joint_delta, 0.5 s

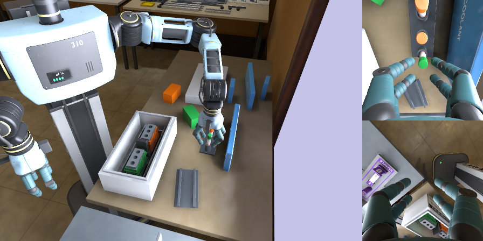R joints 84 64 -82 131 90 -94 -109, 362 -200 189, 0 0 -100, -100 6 0, 41, tips 19 -29 131, 19 29 131, -19 29 131, -19 -29 131. L joints 71 70 -85 108 -100 80 74, 437 321 84, -1 0 -100, 81 58 -1, 28, tips 19 22 131, 19 -22 131, -19 -22 131, -19 22 131. Torso joints 711. Base. Camera 878 -134 735, -60 45 -66, 60 80 0

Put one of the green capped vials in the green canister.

Ri500500500m500500500r500500500 L500500500500500500500493t500496499i500506499m500506499r500495499 B500500500
